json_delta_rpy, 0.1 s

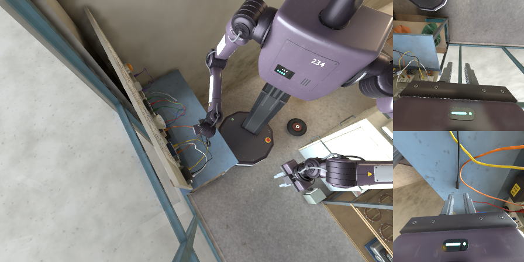R 328 -273 84, -25 -39 -88, 80 -60 4, 24. L 406 198 284, 26 -14 -96, 48 88 0, 30. Base. Camera 632 -44 1125, -24 -21 -95, -56 83 -4

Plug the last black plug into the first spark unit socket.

{"right": {"position": {"x": -1.8, "y": -1.3, "z": -11.0}, "rotation": {"roll": 0.5, "pitch": 0.5, "yaw": -1.1}}}
